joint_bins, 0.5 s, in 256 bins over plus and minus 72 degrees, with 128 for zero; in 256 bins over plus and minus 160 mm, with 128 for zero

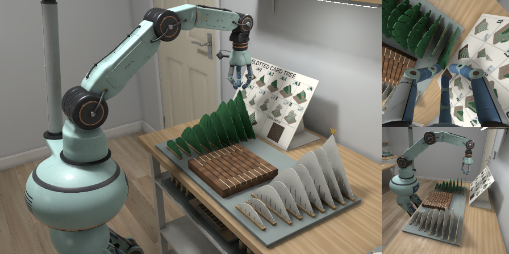R joints -5 41 55 -1 76 4, 620 48 231, -1 0 -100, 100 1 -1, 19, tips 0 -18 147, 15 8 146, -15 8 146. Torso joints 268. Base. Camera -307 -1213 797, 43 79 -43, 86 -50 -5

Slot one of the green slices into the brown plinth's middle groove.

128 129 135 129 119 128 5 128 136 128 122 125 128 134 125 128 128 128 128 128
